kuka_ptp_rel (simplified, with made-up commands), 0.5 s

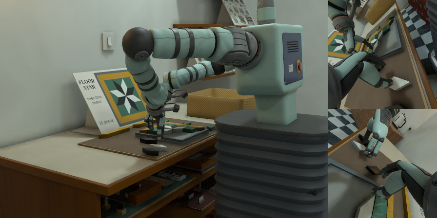R joints 74 25 -77 90 81 -53 22, 434 98 69, -1 -1 -100, 27 96 -1, 40, tips 13 13 105, 20 66 106, 5 66 105. L joints 75 79 -105 129 49 -24 38, 355 191 57, 0 0 -100, -50 87 0, 42, tips 13 -12 105, 20 -66 105, 5 -67 105. Torso joints 268. Base. Camera -441 1390 423, 54 -82 -18, -84 -54 0

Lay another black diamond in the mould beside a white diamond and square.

R: PTP_REL {A1 1.28, A2 -10.73, A3 -0.55, A4 -11.41, A5 -1.13, A6 1.05, A7 -0.76}
R: GRIP(40.3)
L: PTP_REL {A1 10.59, A2 0.56, A3 -14.60, A4 -2.04, A5 12.56, A6 11.32, A7 -22.81}
SET_torso({t1 -2.6})
